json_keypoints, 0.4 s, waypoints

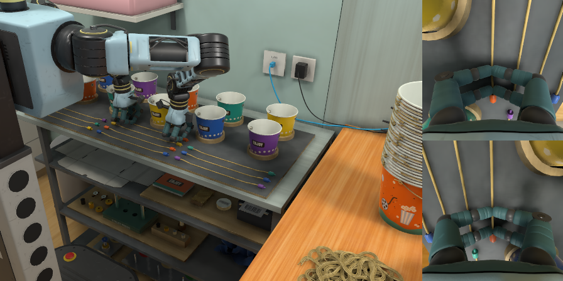R 426 -199 3, 0 9 -100, 100 -1 0, 0, tips 19 -6 109, 19 7 109, -19 8 109, -19 -7 109. L 425 18 4, 0 -9 -100, -100 -1 0, 0, tips 19 4 110, 19 -7 111, -19 -7 109, -19 7 110. Base. Camera -575 -930 707, 75 44 -50, 52 -86 1
{"right": {"points": [425.8, -210.0, 122.9, 415.8, -199.2, 3.3, 435.8, -199.4, 3.3], "thumb": [18.6, -5.7, 109.3], "index": [18.6, 6.7, 109.3], "middle": [-18.6, 7.8, 108.9], "ring": [-18.6, -7.5, 108.9]}, "left": {"points": [425.0, 28.0, 123.4, 415.2, 17.4, 3.8, 435.2, 17.7, 3.8], "thumb": [18.6, 4.0, 110.4], "index": [18.6, -7.0, 110.8], "middle": [-18.6, -6.7, 109.5], "ring": [-18.6, 7.0, 109.5]}, "base": [0.0, 0.0, 0.000]}

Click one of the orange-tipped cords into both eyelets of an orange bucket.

{"right": {"points": [421.4, -210.5, 134.8, 411.3, -199.6, 15.3, 431.3, -199.8, 15.3], "thumb": [18.6, -3.1, 107.9], "index": [18.6, 2.7, 106.3], "middle": [-18.6, 3.7, 106.9], "ring": [-18.6, -4.7, 107.0]}, "left": {"points": [420.4, 28.1, 133.3, 410.8, 17.2, 13.8, 430.8, 17.2, 13.8], "thumb": [18.6, -0.6, 106.8], "index": [18.6, -0.1, 105.4], "middle": [-18.6, -1.3, 106.5], "ring": [-18.6, 1.5, 106.4]}, "base": [-0.2, 0.0, 0.000]}
